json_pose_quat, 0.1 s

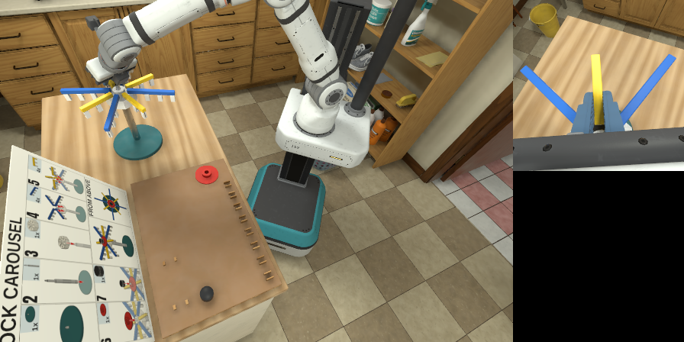R 353 -610 1110, -26 -60 -76, -92 39 0, 11. Base. Camera 892 -51 1605, -60 -10 -80, -28 96 9
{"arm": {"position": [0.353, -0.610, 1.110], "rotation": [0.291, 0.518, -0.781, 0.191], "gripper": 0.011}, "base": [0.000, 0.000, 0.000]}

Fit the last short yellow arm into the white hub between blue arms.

{"arm": {"position": [0.354, -0.610, 1.101], "rotation": [0.291, 0.518, -0.781, 0.192], "gripper": 0.026}}
